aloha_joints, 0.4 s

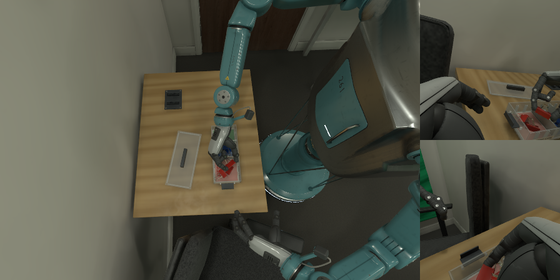R joints 96 10 -125 85 13 4 133, 447 129 62, -44 56 -71, 78 62 0, 17, tips 16 23 124, 15 66 126, 6 44 69. L joints -9 23 32 118 84 -77 9, 378 290 92, 1 -82 -57, -100 -1 0, 96, tips 15 12 123, 21 -106 124, 4 -106 125. Torso joints 264. Base. Camera 508 278 737, 1 -33 -94, -100 2 -1
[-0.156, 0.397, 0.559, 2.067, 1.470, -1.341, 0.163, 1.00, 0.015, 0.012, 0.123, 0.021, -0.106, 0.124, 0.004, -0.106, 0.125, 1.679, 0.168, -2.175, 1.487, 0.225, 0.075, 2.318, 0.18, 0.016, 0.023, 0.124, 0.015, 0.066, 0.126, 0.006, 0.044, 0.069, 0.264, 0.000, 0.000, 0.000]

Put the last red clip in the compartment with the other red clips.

[-0.156, 0.397, 0.559, 2.067, 1.470, -1.341, 0.163, 1.00, 0.015, 0.012, 0.123, 0.021, -0.106, 0.124, 0.004, -0.106, 0.125, 1.613, 0.160, -2.164, 1.428, 0.211, 0.085, 2.288, 0.15, 0.016, 0.024, 0.124, 0.015, 0.065, 0.126, 0.006, 0.044, 0.069, 0.264, 0.000, 0.000, 0.000]
